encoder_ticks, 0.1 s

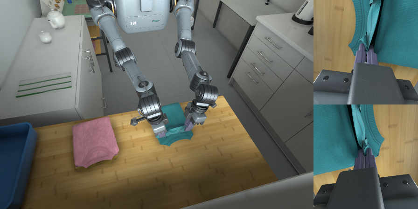R joints 58 -14 5 45 11 -97 -93, 706 -82 925, 7 24 -97, 100 0 7, 5. L joints 59 -16 6 41 -2 -94 -79, 706 43 925, 7 -24 -97, -100 1 -8, 6. Torso joints 388. Base. Camera 1063 -230 1600, -60 20 -77, 28 96 3
2704,1886,2104,2561,2178,945,992,5,2721,1865,2115,2518,2028,976,1149,6,388,0,0,2048

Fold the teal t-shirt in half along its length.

2705,1886,2104,2560,2179,944,993,26,2729,1866,2118,2506,2028,974,1149,26,388,0,0,2048
